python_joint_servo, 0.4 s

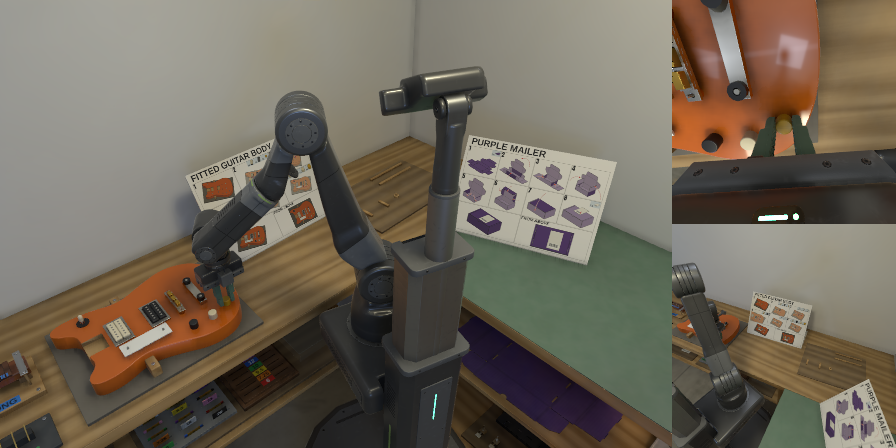R joints -72 28 104 0 48 58, 242 352 933, 0 0 -100, 25 -97 0, 20. Torso joints 453. Base. Camera -783 451 1869, 75 -31 -59, -40 -91 -4
arm.servo_j([-1.257, 0.490, 1.821, 0.002, 0.829, 1.007])
arm.gripper.move(0.020)
torso.move(0.453)
base.move(0.000, 0.000, 0.000)

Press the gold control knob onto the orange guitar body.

arm.servo_j([-1.257, 0.489, 1.822, 0.001, 0.831, 1.008])
arm.gripper.move(0.035)
